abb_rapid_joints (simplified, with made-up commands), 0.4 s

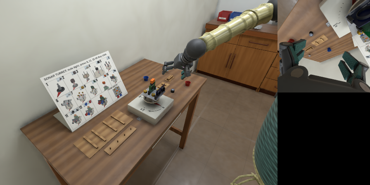R joints 91 45 70 126 43 77 -50, 686 -136 189, 56 -8 -82, 54 79 29, 105. Torso joints 838. Base. Camera 137 490 648, 66 -46 -59, -58 -82 0
MoveAbsJ [90.5,45.4,70.3,126.2,43.2,77.5,-50.1], v10, fine, tool0;
g_MoveTo 105.5;
Set_torso [838.0];
Set_base [0.0,0.0,0.0];

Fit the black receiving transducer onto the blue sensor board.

MoveAbsJ [88.2,47.2,76.7,109.5,76.1,76.1,-49.8], v200, fine, tool0;
g_MoveTo 106.0;
Set_torso [835.6];
Set_base [-0.1,0.0,0.0];
